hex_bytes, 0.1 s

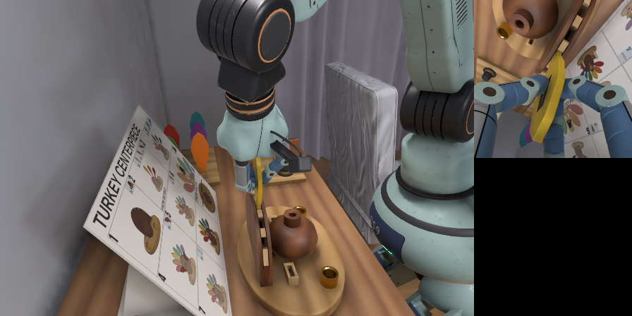R 13 266 428, 3 93 36, -99 6 -9, 3, tips 0 -13 145, 6 5 143, -6 5 144. Base. Camera 481, -3 47 88, 100 6 0

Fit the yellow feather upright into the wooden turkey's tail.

7FD8007F2800800800FFF8007868378628408497A084084A800800800
